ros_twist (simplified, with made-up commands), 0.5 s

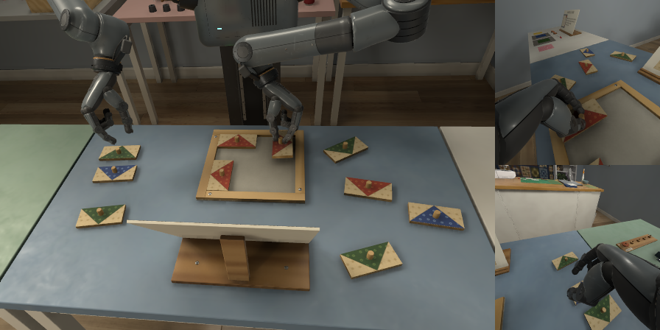R 465 -305 131, 30 36 -88, 63 -77 -10, 15, tips 17 24 124, 25 68 125, 6 44 74, -13 40 66. L 410 73 44, 43 -18 -88, -24 -97 8, 0, tips 16 -33 124, 24 -56 125, 6 -44 68, -13 -41 61. Camera 1103 20 620, -72 -4 -69, 1 100 -7

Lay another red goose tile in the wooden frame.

right_twist: {linear: {x: 0.000, y: 0.000, z: 0.000}, angular: {x: 0.00, y: 0.00, z: 0.00}}
right_gripper: {position: 0.015}
right_thumb: {thumb_x: 0.000, thumb_y: 0.000, thumb_z: 0.000}
right_index: {index_x: 0.000, index_y: 0.000, index_z: 0.000}
right_middle: {middle_x: 0.000, middle_y: 0.000, middle_z: 0.000}
right_ring: {ring_x: 0.000, ring_y: 0.000, ring_z: 0.000}
left_twist: {linear: {x: 0.006, y: 0.003, z: -0.008}, angular: {x: -0.08, y: 0.05, z: -0.02}}
left_gripper: {position: 0.000}
left_thumb: {thumb_x: 0.000, thumb_y: 0.000, thumb_z: 0.000}
left_index: {index_x: 0.000, index_y: 0.000, index_z: 0.000}
left_middle: {middle_x: 0.000, middle_y: 0.000, middle_z: 0.000}
left_ring: {ring_x: 0.000, ring_y: 0.000, ring_z: 0.000}
